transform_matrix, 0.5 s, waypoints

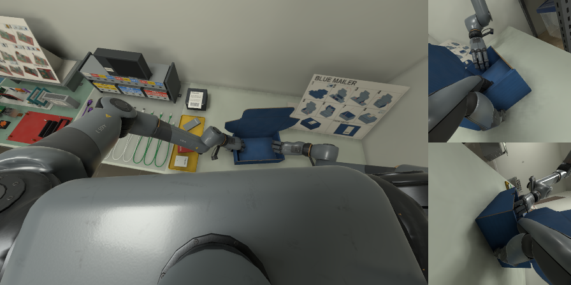R 352 -373 822, 54 9 -83, 0 99 11, 5, tips 18 49 122, 26 70 124, 6 71 124, -15 72 122. L 346 -120 817, 4 -5 -100, 0 100 -5, 24, tips 17 -42 121, 27 -82 124, 6 -82 124, -16 -81 121. Base. Head -3 69. Camera 104 0 1568, 36 -2 -93, -5 -100 0
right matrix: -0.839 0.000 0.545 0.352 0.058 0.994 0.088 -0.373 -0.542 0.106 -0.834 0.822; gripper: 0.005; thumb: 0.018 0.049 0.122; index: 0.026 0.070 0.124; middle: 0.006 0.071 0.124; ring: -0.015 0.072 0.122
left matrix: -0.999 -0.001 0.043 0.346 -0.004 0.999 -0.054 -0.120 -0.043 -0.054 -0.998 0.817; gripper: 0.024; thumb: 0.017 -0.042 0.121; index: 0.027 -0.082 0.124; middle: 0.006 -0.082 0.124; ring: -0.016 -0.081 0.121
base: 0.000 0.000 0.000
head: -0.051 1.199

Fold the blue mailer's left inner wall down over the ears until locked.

right matrix: -0.817 -0.009 0.577 0.351 0.053 0.994 0.091 -0.374 -0.574 0.105 -0.812 0.815; gripper: 0.000; thumb: 0.019 0.062 0.116; index: 0.026 0.065 0.123; middle: 0.006 0.067 0.123; ring: -0.015 0.069 0.121
left matrix: -0.999 -0.002 0.045 0.346 -0.004 0.999 -0.036 -0.118 -0.045 -0.036 -0.998 0.814; gripper: 0.006; thumb: 0.020 -0.063 0.111; index: 0.026 -0.065 0.123; middle: 0.006 -0.072 0.122; ring: -0.016 -0.075 0.121
base: 0.000 0.000 -0.001
